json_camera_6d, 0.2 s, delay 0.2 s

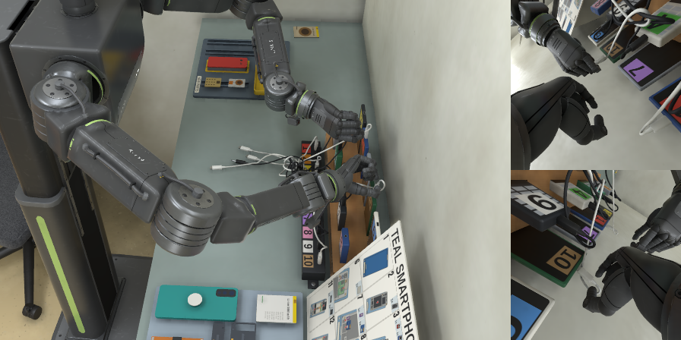R 262 27 1269, 96 22 15, 5 -71 70, 10, tips 15 23 90, 14 56 91, 5 36 62, -8 34 55, -18 33 50. L 236 -95 1330, 98 1 19, -12 -71 70, 6, tips 14 -26 90, 15 -53 92, 5 -37 62, -9 -34 55, -18 -32 50. Base. Camera 1109, 0 -71 -71
{"right": {"position": [0.262, 0.027, 1.269], "rotation": [-0.258, 0.672, 0.694, 0.048, -0.708, 0.704], "gripper": 0.010, "thumb": [0.015, 0.023, 0.090], "index": [0.014, 0.056, 0.091], "middle": [0.005, 0.036, 0.062], "ring": [-0.008, 0.034, 0.055], "little": [-0.018, 0.033, 0.050]}, "left": {"position": [0.236, -0.095, 1.330], "rotation": [-0.141, 0.708, 0.692, -0.122, -0.706, 0.698], "gripper": 0.006, "thumb": [0.014, -0.026, 0.090], "index": [0.015, -0.053, 0.092], "middle": [0.005, -0.037, 0.062], "ring": [-0.009, -0.034, 0.055], "little": [-0.018, -0.032, 0.050]}, "base": [0.000, 0.000, 0.000]}

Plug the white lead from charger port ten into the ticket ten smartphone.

{"right": {"position": [0.262, 0.027, 1.269], "rotation": [-0.260, 0.672, 0.693, 0.049, -0.708, 0.705], "gripper": 0.003, "thumb": [0.015, 0.028, 0.090], "index": [0.015, 0.049, 0.091], "middle": [0.005, 0.036, 0.063], "ring": [-0.008, 0.034, 0.055], "little": [-0.018, 0.033, 0.050]}, "left": {"position": [0.236, -0.095, 1.330], "rotation": [-0.142, 0.708, 0.691, -0.122, -0.706, 0.698], "gripper": 0.006, "thumb": [0.014, -0.026, 0.090], "index": [0.015, -0.053, 0.091], "middle": [0.005, -0.037, 0.062], "ring": [-0.009, -0.034, 0.055], "little": [-0.018, -0.033, 0.049]}, "base": [0.000, 0.000, 0.000]}
